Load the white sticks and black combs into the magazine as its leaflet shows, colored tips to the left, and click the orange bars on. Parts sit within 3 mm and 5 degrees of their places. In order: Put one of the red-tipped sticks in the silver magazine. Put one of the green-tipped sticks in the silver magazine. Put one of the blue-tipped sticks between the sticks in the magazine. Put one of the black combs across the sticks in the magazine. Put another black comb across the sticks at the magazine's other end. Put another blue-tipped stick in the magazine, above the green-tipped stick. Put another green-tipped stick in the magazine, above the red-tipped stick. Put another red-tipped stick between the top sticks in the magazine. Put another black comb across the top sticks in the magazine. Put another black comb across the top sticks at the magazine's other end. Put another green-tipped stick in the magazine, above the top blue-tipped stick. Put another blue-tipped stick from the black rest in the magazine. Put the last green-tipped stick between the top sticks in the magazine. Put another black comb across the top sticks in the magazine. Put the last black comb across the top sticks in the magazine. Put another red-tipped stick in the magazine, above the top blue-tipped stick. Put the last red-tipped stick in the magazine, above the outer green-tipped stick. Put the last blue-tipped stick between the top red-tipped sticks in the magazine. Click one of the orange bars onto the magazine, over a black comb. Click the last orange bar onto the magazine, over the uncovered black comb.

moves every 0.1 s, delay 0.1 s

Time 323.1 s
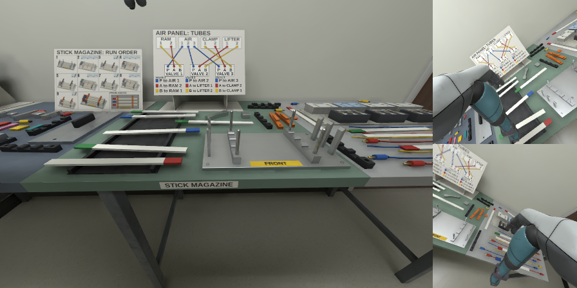C530 R605463298500600501512499599119t521486652i530630654m506630655e644466182 L460472328499600500488500401119t521514652i530370654m506370654e368490291 E507530

hold
R500499500 L500499500
R500496499e500496499 L500496499e500496499
R500492499e500492498 L500492499e500492497
R500488498e500487497 L500488498e500488497
R500485498e499483497 L500485499e500486497
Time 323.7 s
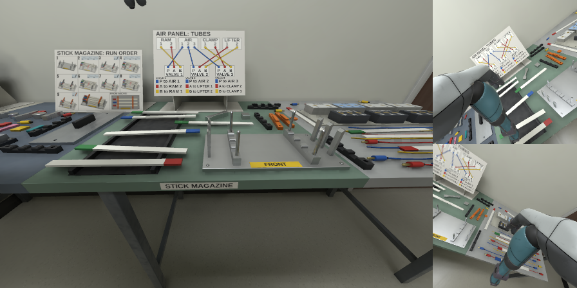C530 R605463298500600501512499599119t521486652i530630654m506630655e644466182 L460472328499600500488500401119t521514652i530370654m506370654e368490291 E507530

R500481499e499479496 L500481499e501482497
R500478499e498475496 L500477499e501479496
R500474499501500500500e497472495 L500474499501500500500e502477497
R500472499e496470495 L500472499e504477498
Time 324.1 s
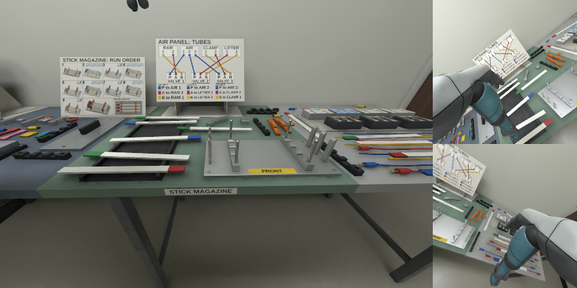C530 R605463300500600501512499599119t521486652i530630654m506630655e644465184 L460472330499600500488500401119t521514652i530370654m506370654e369491293 E507530

R500473500e497471496 L500473499e503478498
R499475500e498472496 L500475500e502478497
R500476500e498472496 L499476500e502478497
R500476499e498473496 L500477500e501478497
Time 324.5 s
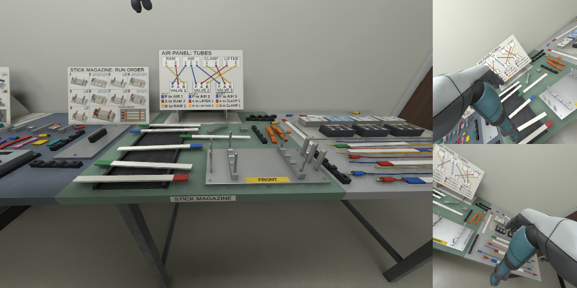C530 R606464304500600501512499599119t521486652i530630654m506630655e643465186 L461472334500600501488501401119t521514652i530370654m506370654e371493295 E507530

R500477499e498474496 L500477500e501478497
R500479500e499475496 L500479500e501480497
R500479501e498474496 L500479500e501480497
R500480501e499475497 L500479500e501480497
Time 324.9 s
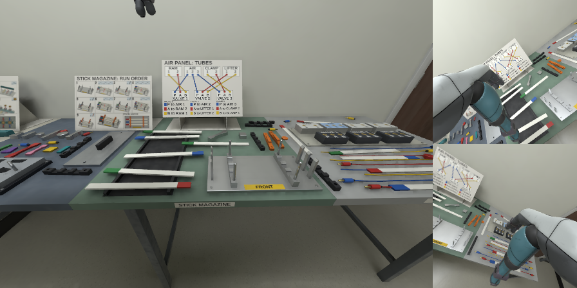C530 R606465307500600502512499599119t521486652i530630654m506630655e643465188 L461474337500600501488500401119t521514652i530370654m506370654e372495298 E507530

R500477500e498475497 L500478500e502479497
R500478500e498476497 L500478500e502479497
R500480500e499477497 L500480500e501481497
R500480500e499476497 L500479500e501480498
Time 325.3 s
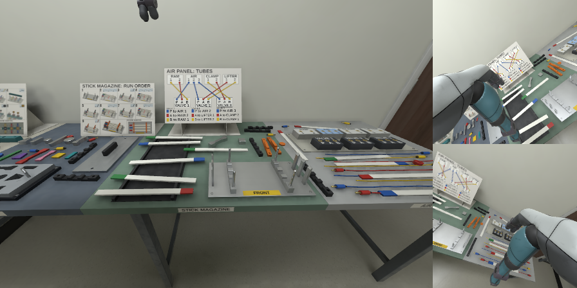C530 R606466310500600502512498599119t521486652i530630654m506630655e642464190 L461475340499600501488500401119t521514652i530370654m506370654e373497300 E507530

R500479500e499475497 L500478501e501479497
R500476500e497474497 L500477501e501478497
R500478501e498476498 L500478500e501479497
R500478501e498476499 L500478500e501480498
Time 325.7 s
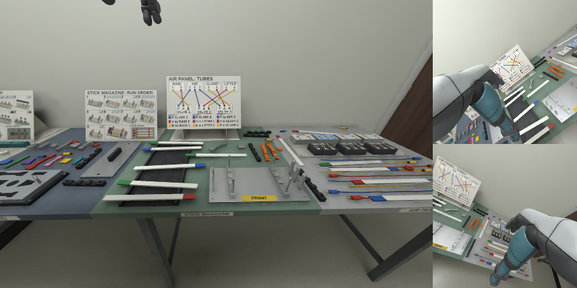C530 R607467313500600501512499599119t521486652i530630654m506630655e642464191 L462476343499600500488500401119t521514652i530370654m506370654e374498301 E507530

R500477501e498476498 L500477501e502479498
R500478500e498476498 L500477501e502479498
R500478500e498477498 L500479500e501479498
R500478500e498477499 L500478500e501479498
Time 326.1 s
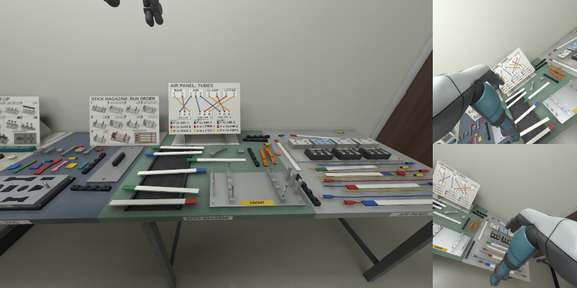C530 R607468316500600502512499599119t521486652i530630654m506630655e641463193 L462476346499600501488500401119t521514652i530370654m506370654e375498303 E507530

R500478500e498477499 L500478500e501479498
R500477500e498477499 L500477500e502478498
R500479500e498478499 L500479500e501479498
R500478500e498478499 L500478500e502479498
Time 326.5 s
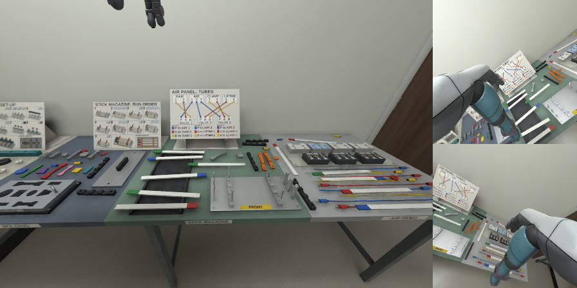C530 R607468318500600502512498599119t521486652i530630654m506630655e641464195 L462477348499600501488500401119t521514652i530370654m506370654e376500304 E507530

R500479500e498478498 L500479500e501480498
R500478500e498477499 L500478500e501479498
R500478500e498477499 L500477500e502479498
R500477500e498477499 L500477500e502479498
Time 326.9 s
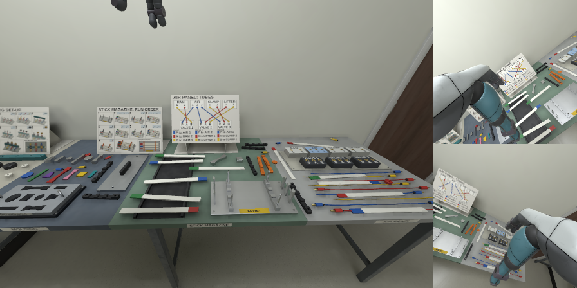C530 R608468320500600501512499599119t521486652i530630654m506630655e640463197 L463477350499600501488501401119t521514652i530370654m506370654e377500306 E507530

R500478500e498477499 L500478500e502479498
R500478500e499477498 L500479500e501480498
R500478500e499476498 L500478500e501479498
R500477500e499475498 L500477500e501478498
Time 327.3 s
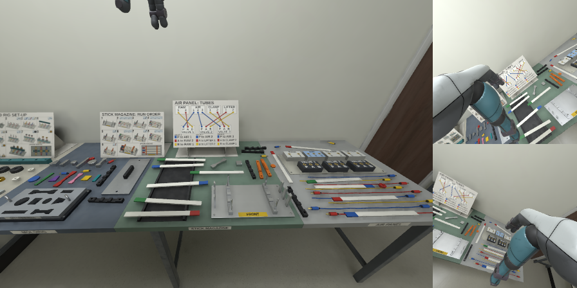C530 R608468323500600502512498599119t521486652i530630654m506630655e639462199 L463477353499600501488500401119t521514652i530370654m506370654e378500307 E507530

R500478500e498474498 L500478500e501478498
R500480500e499475497 L500480500e501480497
R500483501e500476497 L500483501e499482497
R500487501e500480498 L500487501e499484497
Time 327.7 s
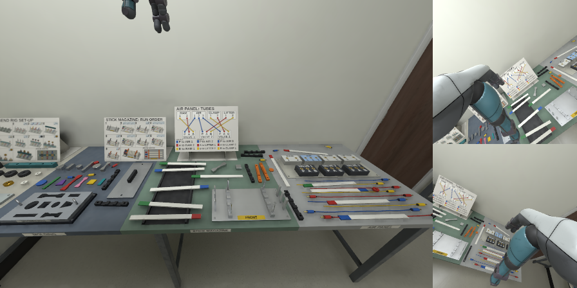C530 R608470326500600502512499599119t521486652i530630654m506630655e639464201 L463479356499600501488500401119t521514652i530370654m506370654e379503310 E507530

R500491502e500486499 L500491502e500489498
R501497502e500493501 Le501496500
R501498502500500500500e501497502 L500498502499500500500
L501500501
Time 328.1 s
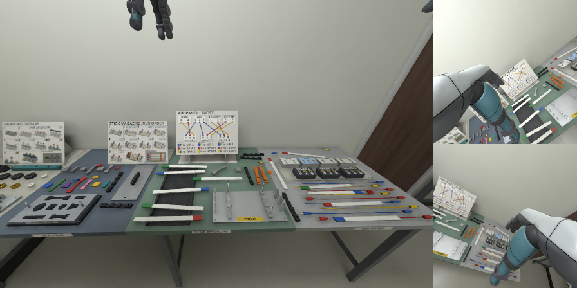C530 R609473329500600501512499599119t521486652i530630654m506630655e640464204 L464482359499600500488500401119t521514652i530370654m506370654e379506312 E507530

R500499500 L501499500500500500500
R500499499500500500500
hold
hold
